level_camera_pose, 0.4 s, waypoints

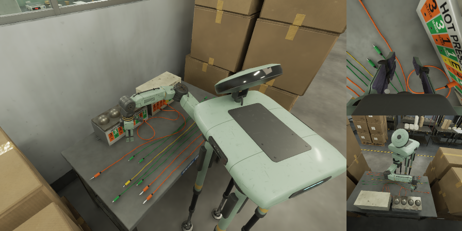R -249 852 758, -9 100 -3, -29 0 96, 44. Base. Camera 952, 2 67 75, 100 -3 0
R438713440491600497471500596044 B500500500

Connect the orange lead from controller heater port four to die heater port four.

R416713407494600496442500581044
